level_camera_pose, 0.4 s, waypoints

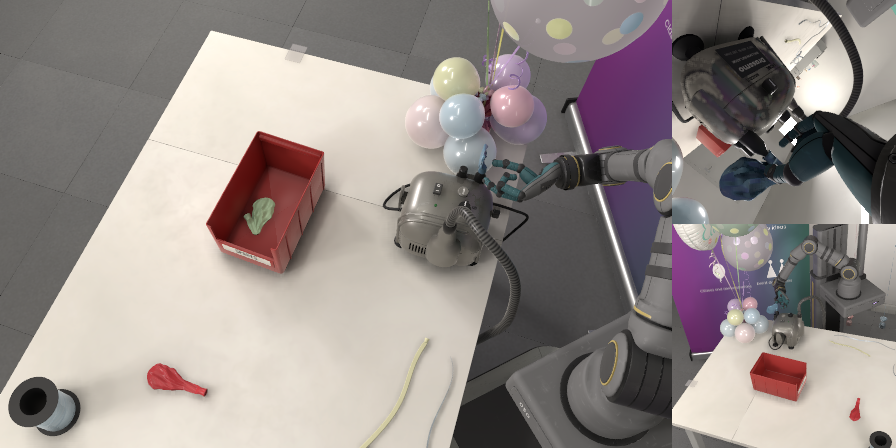R 262 1021 628, -87 1 49, -49 0 -87, 18, tips 12 18 104, 13 61 105, 5 37 62. Camera 1184, -3 89 46, 100 3 0
R566755407413501549451500413018t500500500i500500500m500500500

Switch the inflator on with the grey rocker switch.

R571749404415519548451500413018m500500499
